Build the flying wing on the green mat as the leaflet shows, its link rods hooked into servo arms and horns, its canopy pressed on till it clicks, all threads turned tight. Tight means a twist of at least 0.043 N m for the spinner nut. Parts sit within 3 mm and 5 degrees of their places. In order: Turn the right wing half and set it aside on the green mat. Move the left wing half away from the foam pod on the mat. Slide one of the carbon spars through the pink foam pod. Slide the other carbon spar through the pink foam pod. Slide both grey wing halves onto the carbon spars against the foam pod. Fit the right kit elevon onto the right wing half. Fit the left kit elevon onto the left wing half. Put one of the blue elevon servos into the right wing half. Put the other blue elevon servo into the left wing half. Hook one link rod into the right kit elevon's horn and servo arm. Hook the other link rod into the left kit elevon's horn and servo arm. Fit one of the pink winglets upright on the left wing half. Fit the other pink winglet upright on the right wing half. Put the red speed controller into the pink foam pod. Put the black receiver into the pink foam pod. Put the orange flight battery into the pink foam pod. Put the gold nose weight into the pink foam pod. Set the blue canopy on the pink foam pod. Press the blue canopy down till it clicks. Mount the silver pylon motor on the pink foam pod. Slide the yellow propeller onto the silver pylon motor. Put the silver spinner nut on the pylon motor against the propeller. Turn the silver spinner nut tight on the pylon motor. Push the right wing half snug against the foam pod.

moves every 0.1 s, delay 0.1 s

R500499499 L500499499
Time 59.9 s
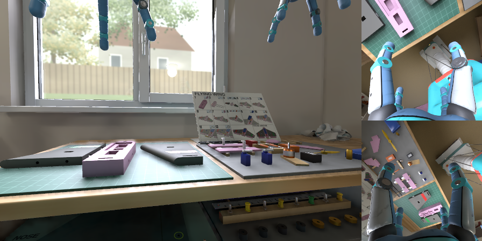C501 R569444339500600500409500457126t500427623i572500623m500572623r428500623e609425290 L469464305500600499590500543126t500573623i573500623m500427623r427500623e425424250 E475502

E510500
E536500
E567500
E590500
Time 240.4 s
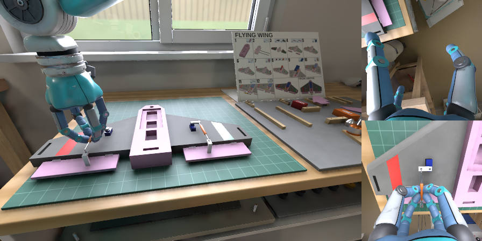C528 R452541316503600506581502441009t500489623i511500623m500511623r489500623e519461315 L406507269499600499565500424122t500568623i593500611m500432623r404500609e368449208 E474528

R500500501499500500500
R500501501497500500500
R501502500496500499500
R501502500496500499500
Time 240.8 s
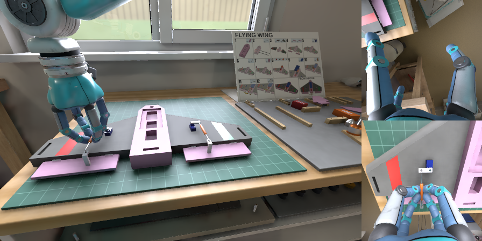C528 R452541316503600503581500441009t500489623i511500623m500511623r489500623e519462315 L406507269499600499565500424122t500568623i593500611m500432623r404500609e368449208 E474528

R500501499
hold
hold
hold
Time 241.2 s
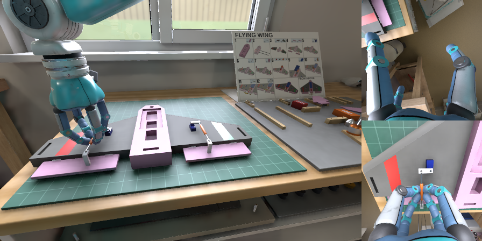C528 R452542316504600501581497442009t500489623i511500623m500511623r489500623e519464315 L406507269499600499565500424122t500568623i593500611m500432623r404500609e368449208 E474528

Rt500502499i497499499m500498499r502499499
Rt500499500i499500500m500499500r501500500
Rt500498500i502500500m500502500r499500500
Rt500497500i503500500m500503500r497500500
Rt500497500i504500500m500504500r496500500
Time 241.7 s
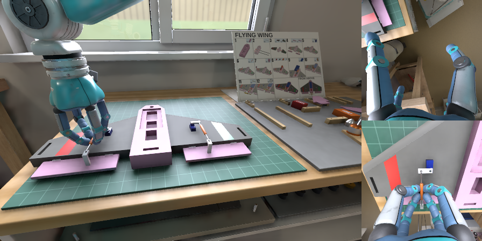C528 R452542316504600501581497442012t500487623i512500624m500512623r488500623e519464315 L406507269499600499565500424122t500568623i593500611m500432623r404500609e368449208 E474528

Ri503500500
Ri503500500
Rt500499500
R501492500t500499500m500501500r499500500 Lt500491500m500508500
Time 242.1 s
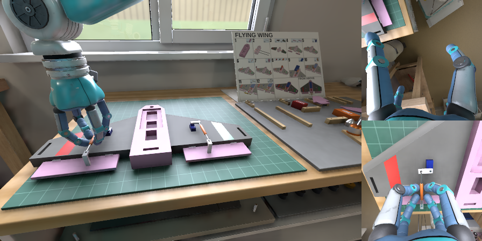C528 R452542316504600501581497442018t500484623i516500623m500516623r484500623e519464315 L406507269499600499565500424122t500568623i593500611m500432623r404500609e368449208 E474528

R501481500 Lt500488500m500512500
R511474503500499500500 Lt500489500m500511500
R528474509500497500500 Lt500493500m500511500
R545481515500495501500 Lt500496500m500511500
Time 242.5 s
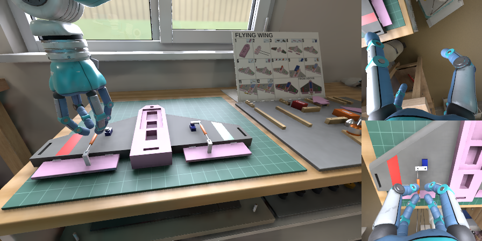C528 R456535317504600501582497442019t500484623i517500624m500516623r484500623e522460317 L406507269499600499565500424099t500556623i593500611m500444623r404500609e368449208 E474528

R555491518500494501500 Lt500496500m500511500
R559499518499493500500e553488517 Lt500495500m500511500
R560501519499493500500 Lt500493500m500512500
R560500519500494500500 Lt500492500m500512500
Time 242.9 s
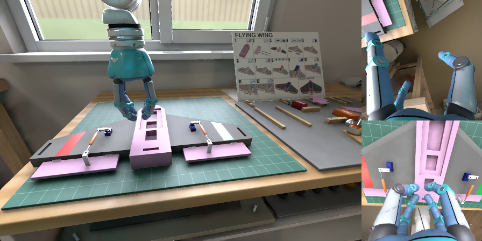C528 R479532326503600500587498451019t500484623i517500624m500517623r484500623e543453325 L406507269499600499565500424080t500550623i593500611m500457624r404500609e368449208 E474528

R561501519500494500500 Lt500492500m500512500
R560500519500493500500 Lt500492500m500513500
R560500519500493500500 Lt500488500m500513500
R560500520500494500500 Lt500488500m500511500
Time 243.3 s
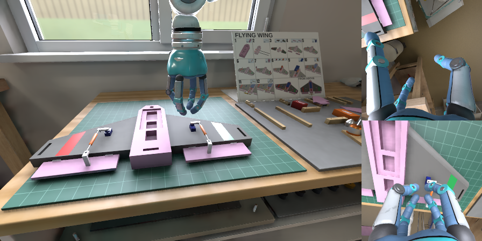C528 R505533335502600501591499459019t500484623i517500624m500517623r484500623e568451328 L406507269499600499565500424056t500540624i593500611m500471624r404500609e368449208 E474528

R560500520500494499500 Lt500487499m500506499
R557500519500494499500e544497486 Lt500487499m500504499
R552500517500494500500e538498485 Lt500497499i502500498m500505498
R542500514500495500500e532499486 Lt500499499i500500499m500507498r504500503
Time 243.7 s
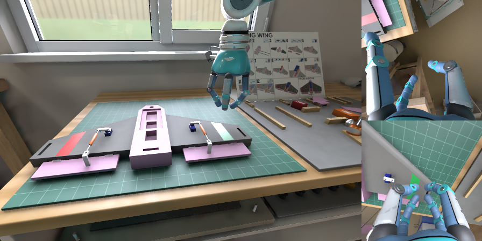C528 R530533344502600500595498468019t500484623i517500624m500517623r484500623e590450324 L406507269499600499565500424032t500524623i594500611m500479623r404500609e368449208 E474528

R531500509500496500500e521501490 Lt500498500i503500497m500499500r499500500
R519499505e511500494 Lt500496499i502500498m500503499r501500501
Li501500499r503500503
R501498501 Lt500499501i504500496m500498501r499500499
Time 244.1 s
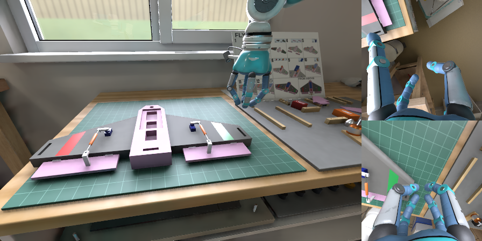C528 R542534347502600500596498472019t500484623i517500624m500517623r484500623e601450319 L406507269499600499565500424026t500522622i592500612m500483622r405500610e368449208 E474528

Lt500500501m500500501r499500499
Lt500499500i503500498m500502499r501500500
Rt500497501i504500501m500503501r496500501 Li505500496m500501500r497500498
Rt500484505i522500505m500516504r477500505 Lt500497499i502500498m500503499r498500498
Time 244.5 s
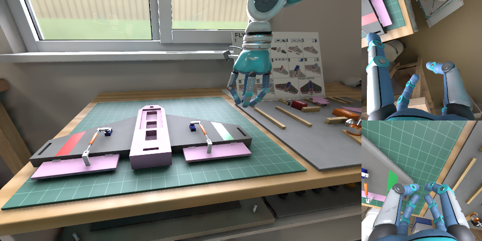C528 R542534348502600500596498472020t500484623i517500624m500517623r483500623e601450319 L406507269499600499565500424024t500521622i593500612m500484622r408500612e368449208 E474528

Rt500465505i553500500m500536505r446500501 Li499500501r499500499
Rt500455500i568500488m500548500r432500488 Li497500502r501500500
Rt500460495i552500485m500542495r449500485 Lt500499500i498500501r501500500
Ri528500487r472500486 Lt500499500i499500501
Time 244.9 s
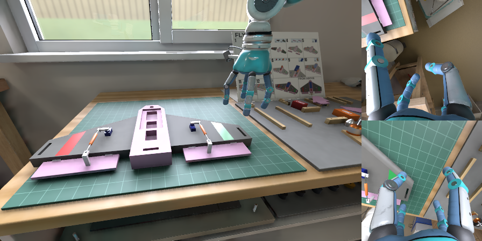C528 R542534348502600500596498472098t500444627i572500623m500555628r427500624e601450319 L406507269499600499565500424020t500519622i591500613m500486621r410500614e368449208 E474528

Ri511500493m500512496r489500493 Li496500503r498500499
Ri509500493r490500493 Lt500499500
Ri508500494r492500494 Li498500501
Lt500502502i508500494m500495502r493500494 B499500501
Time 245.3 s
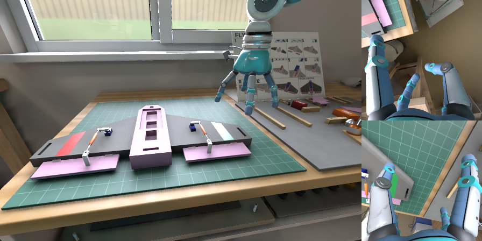C528 R542534348502600500596498472126t500427623i592500612m500573623r407500612e601450319 L406507269499600499565500424019t500518622i588500615m500486621r410500614e368449208 E474528

Lr495500495 B497500508
Lt500502501r495500495 B493500519
R500498498 L500498498 B487500532
B482501543
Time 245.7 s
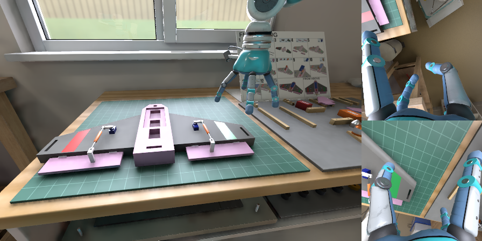C528 R542534348502600500596498472126t500427623i596500608m500573623r404500608e602450318 L406507269499600499565500424025t500520623i596500609m500481623r405500609e368449210 E474528

R500498498 Lm500499500r499500500 B479502554
L500499499 B476503566
R499500501 B473503578
R499499500 L500499498 B470504590
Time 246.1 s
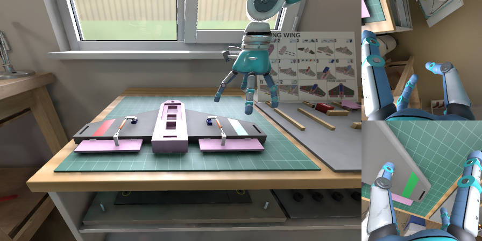C528 R541534348502600500596498472126t500427623i596500609m500573623r404500608e602450318 L405507269499600499565500424026t500520623i596500609m500481623r403500608e367449212 E474528

R499498499500499500500 B469505599
B469506603
L499499500 B470508604
B471509602
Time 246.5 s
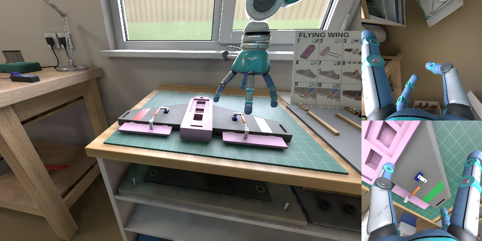C528 R541533348502600500596498473126t500427623i596500609m500573623r404500608e602450318 L405507268499600499565500424026t500520623i596500609m500480623r404500609e367449213 E474528

B473511597
B475513591
B479515584
B482516574
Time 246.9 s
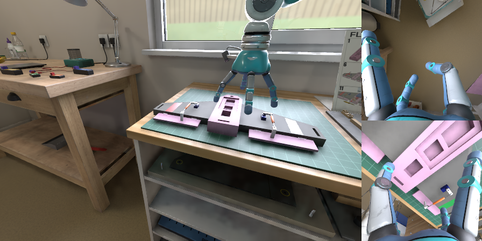C527 R541533348502600500596498473126t500427623i596500609m500573623r404500608e601450319 L405507268499600499565500424026t500520623i596500609m500480623r404500609e367449211 E474528

L500499501 B486518564
L501499501 B491519552
R500499500 B495520534
R501500501 L499500502 B491521507
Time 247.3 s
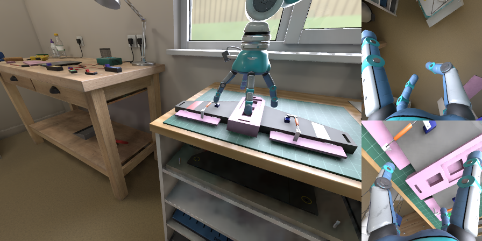C527 R541533348502600500596498473126t500427623i596500609m500573623r404500608e601450319 L405507268499600499565500424026t500520623i596500609m500480623r404500609e368449209 E474528

R504499500500501500500 L502499501 B480522481
L505496497 B467521475
R502496495 L502496496 B458518472
B455515468
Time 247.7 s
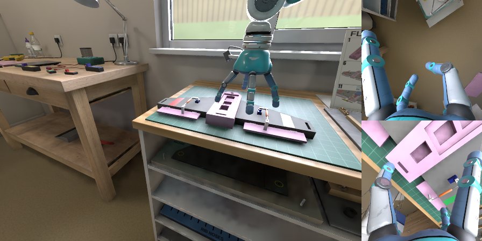C528 R542533348502600500596498472126t500427623i596500609m500573623r404500608e598450323 L406507269499600499565500424026t500520623i596500609m500480623r404500609e367449207 E474528

B458512469
B466510476
L500499500 B478508492
L499500501 B493507506
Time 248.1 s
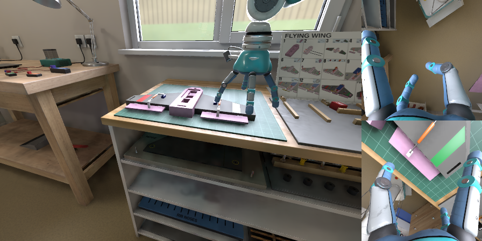C527 R542533348502600500596498472126t500427623i596500609m500573623r404500608e599450321 L406507269499600499565500424026t500520623i596500609m500480623r404500609e367450209 E473528

B509507502
B524506478
B537504447
R503500501 L502499503 B547502425
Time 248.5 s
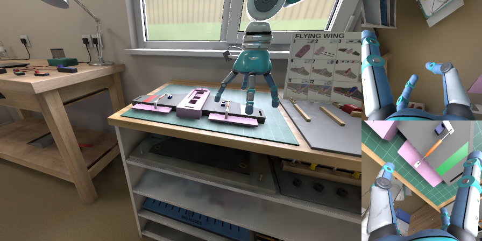C527 R542533348502600500596498472126t500427623i596500609m500573623r404500608e600450319 L406507269499600499565500424026t500520623i596500609m500480623r404500609e369449205 E474528

R502500501 B555499415
R501500501 L500499502 B560496412
L501499501500501500500 B560494417
B556492431
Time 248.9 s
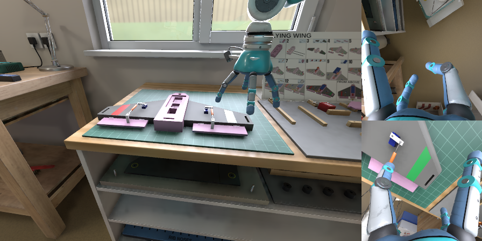C528 R542534348502600500596498472126t500427623i596500609m500573623r404500608e599450319 L406507269499600499565500424026t500520623i596500609m500480623r404500609e370449201 E474528

R500498499 L501498499500500500500 B548490452
L500498499 B537489475
R500498499 L500498498 B523487500
R499497498 L500498495
